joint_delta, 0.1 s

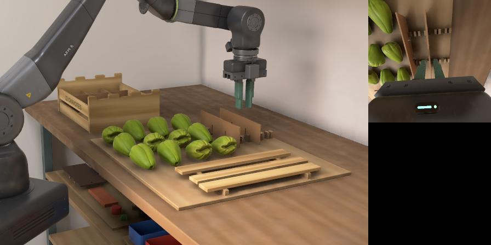R joints 36 52 49 0 79 -88, 548 -442 107, 0 0 -100, 78 -62 0, 20. Torso joints 381. Camera -1004 -939 505, 88 38 -27, 40 -92 1

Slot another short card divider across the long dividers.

R494503509500488506500
